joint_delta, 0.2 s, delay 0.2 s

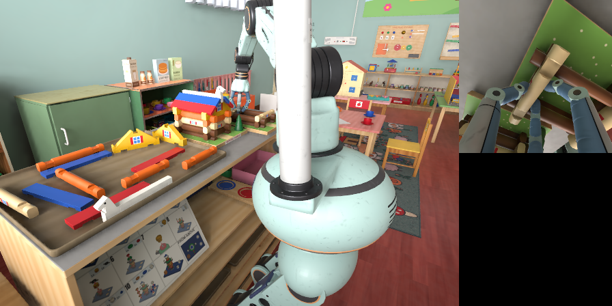R joints 47 56 57 10 60 129, 449 -479 888, 5 2 -100, -100 1 -5, 29, tips 0 -20 148, 21 11 147, -20 12 147. Torso joints 281. Base. Camera -217 603 1197, 51 -76 -40, -83 -56 1

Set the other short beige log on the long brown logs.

R500501499501500499507t500495500i504503500m496502500 B500500500
